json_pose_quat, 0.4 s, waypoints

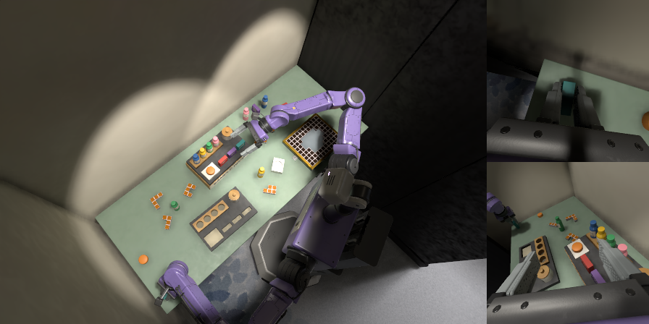R 498 -117 260, 48 75 -45, 80 -58 -11, 94. L 466 544 50, 10 46 -88, 98 -20 0, 23. Base. Camera 264 386 1444, 14 -34 -93, -87 -48 5
{"right": {"position": [0.498, -0.117, 0.260], "rotation": [0.281, -0.771, -0.359, -0.445], "gripper": 0.094}, "left": {"position": [0.466, 0.544, 0.050], "rotation": [0.152, -0.752, -0.614, -0.187], "gripper": 0.023}, "base": [0.000, 0.000, 0.000]}

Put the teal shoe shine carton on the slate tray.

{"left": {"position": [0.465, 0.544, 0.050], "rotation": [0.153, -0.755, -0.610, -0.188], "gripper": 0.017}}
